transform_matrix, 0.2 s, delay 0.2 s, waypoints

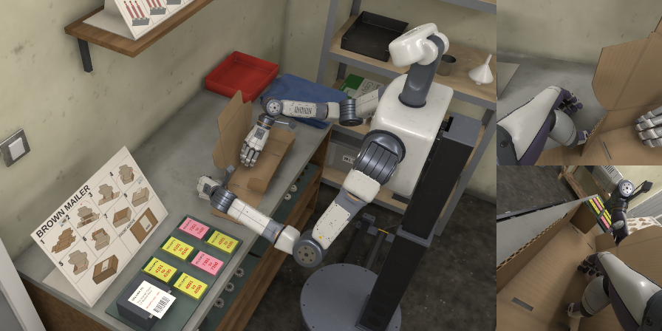R 550 -26 17, 18 4 -98, -11 99 2, 71, tips 13 3 124, 20 88 125, 4 91 125, -13 93 121, -27 91 108. L 597 191 47, 8 -77 -63, -99 -10 0, 45, tips 15 -17 125, 21 -77 126, 4 -78 125, -12 -78 122, -28 -81 109. Base. Camera -47 1267 1346, 31 -65 -69, -88 -48 5
right matrix: -0.977 -0.113 0.180 0.550 -0.108 0.993 0.037 -0.026 -0.183 0.016 -0.983 0.017; gripper: 0.071; thumb: 0.013 0.003 0.124; index: 0.020 0.088 0.125; middle: 0.004 0.091 0.125; ring: -0.013 0.093 0.121; little: -0.027 0.091 0.108
left matrix: 0.063 -0.995 0.081 0.597 -0.624 -0.103 -0.775 0.191 0.779 -0.002 -0.627 0.047; gripper: 0.045; thumb: 0.015 -0.017 0.125; index: 0.021 -0.077 0.126; middle: 0.004 -0.078 0.125; ring: -0.012 -0.078 0.122; little: -0.028 -0.081 0.109
base: 0.000 0.000 0.000

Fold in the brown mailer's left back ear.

right matrix: -0.983 -0.093 0.161 0.550 -0.093 0.996 0.006 -0.030 -0.161 -0.009 -0.987 -0.004; gripper: 0.073; thumb: 0.015 0.003 0.124; index: 0.021 0.091 0.126; ring: -0.012 0.092 0.121; little: -0.027 0.093 0.107
left matrix: 0.058 -0.995 0.085 0.579 -0.532 -0.103 -0.841 0.159 0.845 0.004 -0.535 0.047; gripper: 0.048; thumb: 0.015 -0.015 0.125; index: 0.022 -0.077 0.126; middle: 0.004 -0.079 0.125; ring: -0.012 -0.079 0.122; little: -0.028 -0.080 0.109
base: 0.000 0.001 0.000
